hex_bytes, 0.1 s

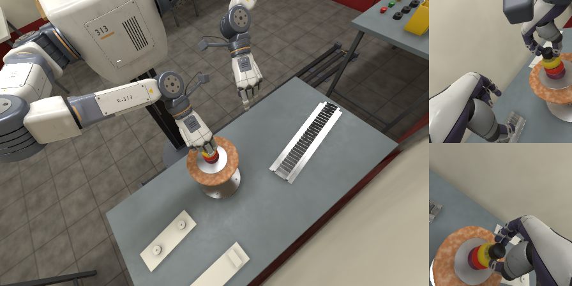R -109 551 290, -1 100 0, 57 0 -82, 33, tips 15 23 124, 24 71 125, 6 71 125, -10 40 62, -22 40 56. L 21 508 423, 2 99 -14, -21 14 97, 39, tips 15 -10 124, 15 -83 125, 7 -44 74, -10 -41 66, -21 -39 60. Base. Camera 1634, -13 87 47, 99 15 0

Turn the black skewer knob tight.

7FF8028047F8802594A6C80080080080080080080080080080080080080080080080080080080080080099B800800800800800800800800800800800800800800800800800800
